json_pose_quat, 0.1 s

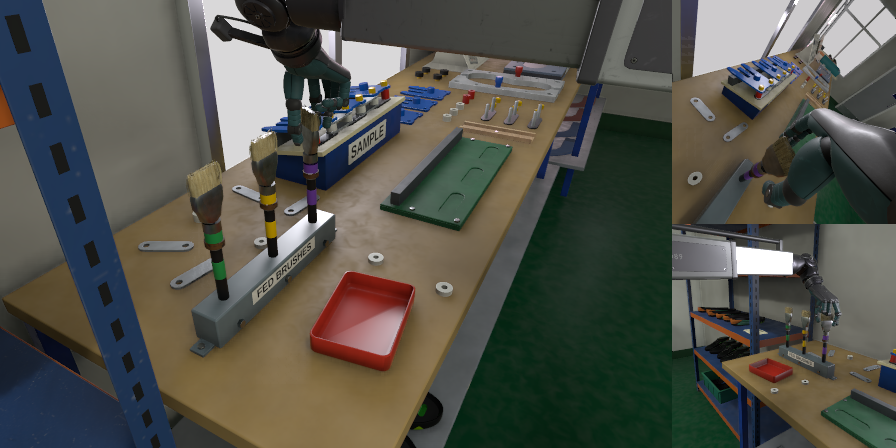R 756 -52 220, 1 0 -100, 7 -100 0, 60, tips 15 10 122, 23 85 123, 6 85 123, -9 32 78, -18 32 70. Camera 382 533 480, 42 -74 -53, -87 -49 0
{"arm": {"position": [0.756, -0.052, 0.220], "rotation": [0.002, -0.999, -0.034, -0.007], "gripper": 0.060, "thumb": [0.015, 0.010, 0.122], "index": [0.023, 0.085, 0.123], "middle": [0.006, 0.085, 0.123], "ring": [-0.009, 0.032, 0.078], "little": [-0.018, 0.032, 0.070]}}

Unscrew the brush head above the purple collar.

{"arm": {"position": [0.757, -0.053, 0.219], "rotation": [0.001, -0.987, 0.163, -0.003], "index": [0.024, 0.086, 0.123], "ring": [-0.009, 0.031, 0.078], "little": [-0.018, 0.033, 0.070]}}
